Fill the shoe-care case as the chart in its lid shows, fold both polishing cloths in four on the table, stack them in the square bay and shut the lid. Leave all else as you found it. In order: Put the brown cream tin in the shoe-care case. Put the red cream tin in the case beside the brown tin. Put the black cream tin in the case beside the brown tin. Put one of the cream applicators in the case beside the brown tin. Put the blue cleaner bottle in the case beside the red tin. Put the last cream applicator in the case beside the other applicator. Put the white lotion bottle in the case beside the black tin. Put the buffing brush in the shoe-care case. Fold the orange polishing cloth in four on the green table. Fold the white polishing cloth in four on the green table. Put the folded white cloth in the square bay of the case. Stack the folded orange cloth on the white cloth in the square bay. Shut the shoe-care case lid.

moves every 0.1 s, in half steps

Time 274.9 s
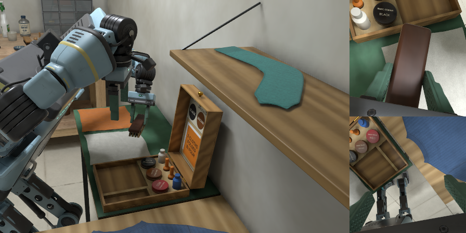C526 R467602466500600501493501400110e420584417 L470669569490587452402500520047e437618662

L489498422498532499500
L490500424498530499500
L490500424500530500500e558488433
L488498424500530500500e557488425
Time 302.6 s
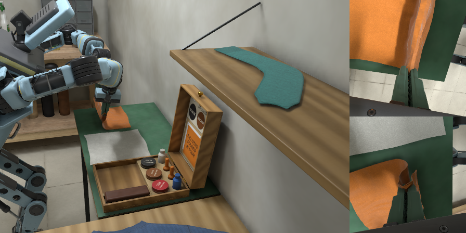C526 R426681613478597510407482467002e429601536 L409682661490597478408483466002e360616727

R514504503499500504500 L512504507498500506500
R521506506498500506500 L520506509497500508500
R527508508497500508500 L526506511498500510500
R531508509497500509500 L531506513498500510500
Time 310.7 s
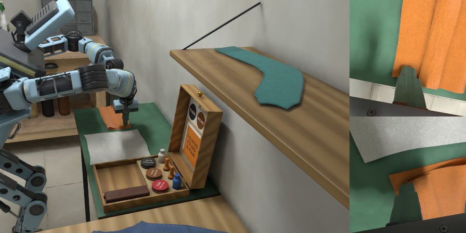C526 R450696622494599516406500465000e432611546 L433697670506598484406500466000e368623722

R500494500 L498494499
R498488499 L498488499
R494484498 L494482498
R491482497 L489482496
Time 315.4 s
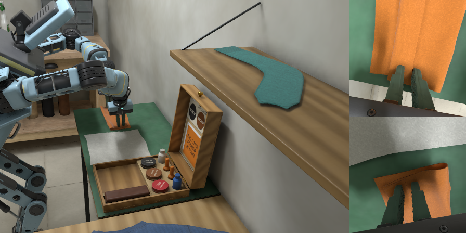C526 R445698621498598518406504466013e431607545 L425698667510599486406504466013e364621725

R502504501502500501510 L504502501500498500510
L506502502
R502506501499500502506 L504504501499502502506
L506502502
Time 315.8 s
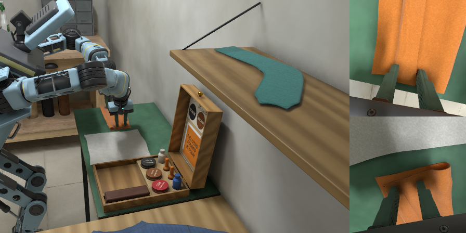C526 R445698621498598518406504466028e432608544 L426698667509599486406504466029e365622724

R503506499497500501505 L504502501499500502505
L506504502
R503506499499500502506 L504504501500500500505
R504506499 L506502502500500500500
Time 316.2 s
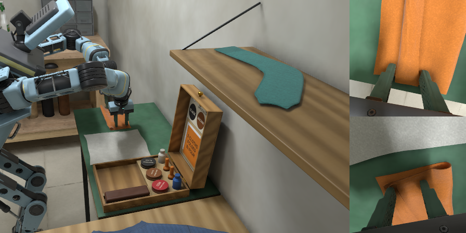C526 R446698621497598518406503465039e432608545 L426698668509599485406503466039e365622724

R504506499499502502505 L504504501499500502505
L506504502
L504502501
hold
hold
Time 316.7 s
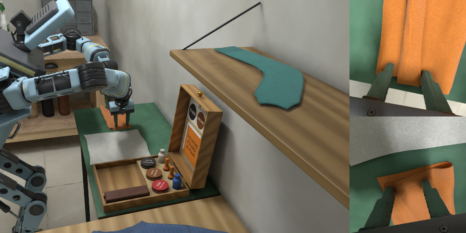C526 R446698621496598518406502466044e432609545 L427698668508599485406502466044e365622724

L502498501
L502494501500500500496
L502488501
L498482499500500500493
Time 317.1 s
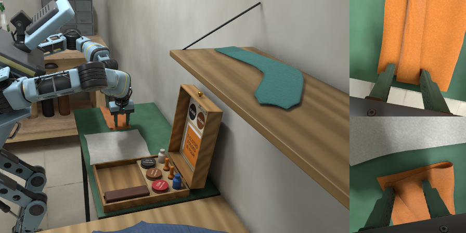C526 R446698621496598518406502466044e432609545 L427697668508599485406502466040e365622724

L492486497500500500493
L487494495500500500493
L483502494500500500493
L483506494500500500493
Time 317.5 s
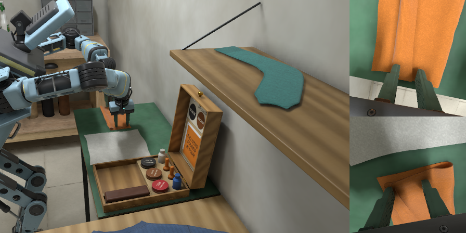C526 R446698621496598518406502466044e432609545 L424695667508599485406502466022e364620725

L489512496500500500493
L494516498498500499493
L498514499498500499494
L502510501
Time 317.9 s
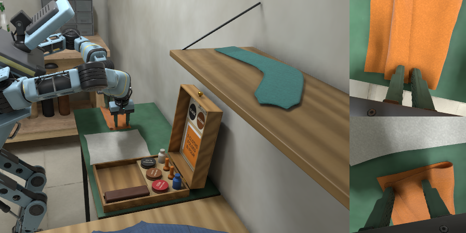C526 R446698621496598518406502466044e432609545 L423698667508598484406502466013e363622726

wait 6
L501502498
hold
hold
hold
R503508499 L502506501
R503510499 L502508501
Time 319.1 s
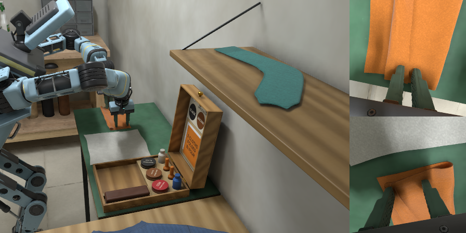C526 R446698621496598518406502466044e432609545 L423699667508598484406502466013e363622725

R501512498 L502512501
R501514498 L503514499
hold
hold
R501514498500500500505 L504514501500500500505
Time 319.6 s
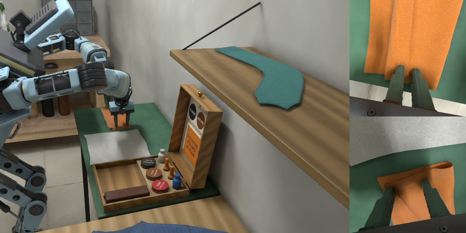C526 R446698621496598518406502466044e432609545 L423699667508598484406503466013e364622725

R501514498500500500510 L506514502500500500510
L506514502
R497514497498500499505 L506514502499500502506
L508514503
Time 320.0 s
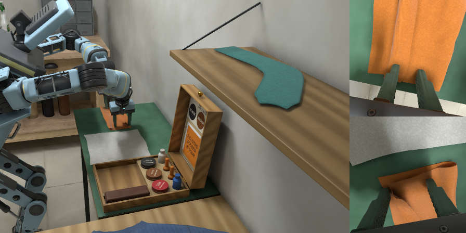C526 R447698621497598518406503466057e432609545 L424699667508598485406502466027e364623725

R497514497499498502505 L506514502500500500506
L508514503
R497514497500500500506 L508514503500500500505
L509514503
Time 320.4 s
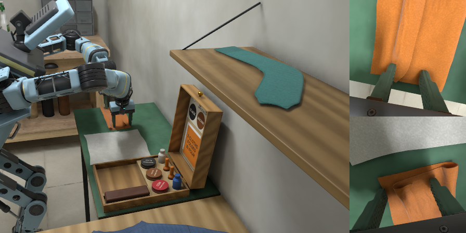C526 R446698621496598518406502466067e432609545 L425699667508598485406502466037e365623724

R495514496498500499505 L506514502500500500505
L509514505
hold
L506514502
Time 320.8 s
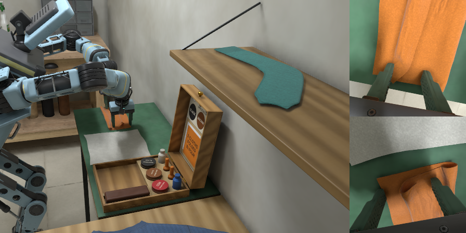C526 R446698621496598518406503466071e432609545 L426699668507598484406502466043e365623724

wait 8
R499510497
R501502498
R502496501
R502490501
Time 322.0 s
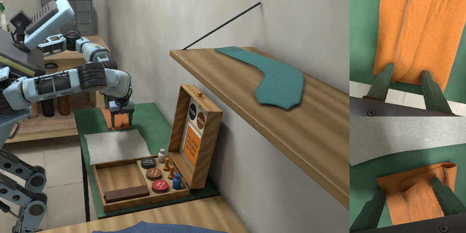C526 R446697621496598517406502466072e432609545 L426699668507599484406501466043e365623724

R502490501
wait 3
R502502501
hold
R504504501
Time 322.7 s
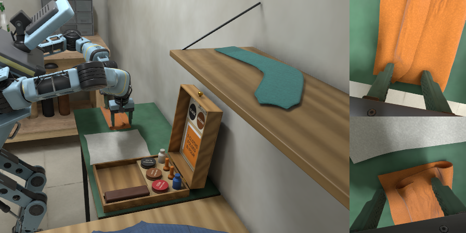C526 R446696621496598517406503466072e432608544 L426699668507599484406501466043e365623724

hold
hold
hold
R501496503500500500495
R499490504499500502500
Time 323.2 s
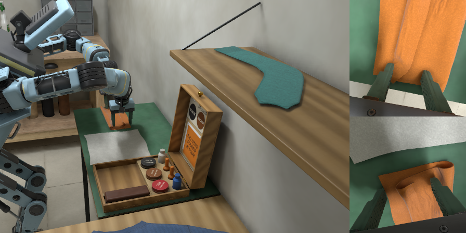C526 R446696621497598517406503466067e432608544 L426699668507599484406501466043e365623724

R498484506499500502493
R495480507499500502500
R491482507499500502493
R487490508499500502500
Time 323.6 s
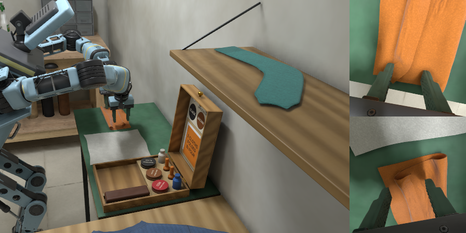C526 R445692622495598517406501466053e431606545 L426699668507599484406501466043e365623724

R479498505499500502493
R475506504
R476514502499500502493e498494506
R480518501e499496504
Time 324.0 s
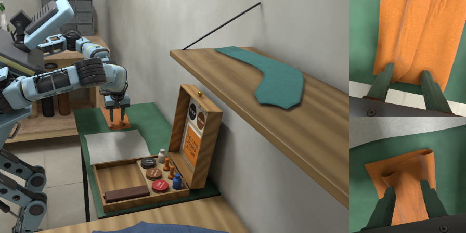C526 R439692623494598517406500466039e431605546 L426699668507599484406501466043e365623724

R487520502499500502493e501502504
R496522501
R500520500500500500493
R502514501
